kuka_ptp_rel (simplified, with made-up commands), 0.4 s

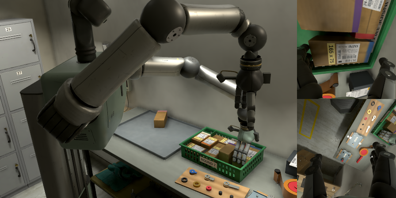R joints 134 0 -121 77 -72 49 72, 561 0 477, 0 0 -100, 0 100 0, 126, tips 0 -75 145, 23 74 147, 0 74 147, -23 74 147. L joints 80 38 -109 59 -61 -6 -11, 642 412 79, 12 16 -98, 55 81 20, 126, tips 0 92 133, 23 -92 134, 0 -93 134, -23 -92 134. Torso joints 873. Base. Camera 430 -842 869, -19 91 -37, 98 18 -7

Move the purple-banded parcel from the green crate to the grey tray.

R: PTP_REL {A1 -0.07, A2 -0.14, A3 -0.15, A4 -0.27, A5 0.01, A6 0.12, A7 -0.16}
L: PTP_REL {A1 2.04, A2 0.16, A3 1.28, A4 -2.09, A5 -3.88, A6 5.37, A7 -2.54}
L: SET_thumb({thumb_x 0.0, thumb_y 2.7, thumb_z -1.3})
L: SET_index({index_x 0.0, index_y -1.1, index_z 0.0})
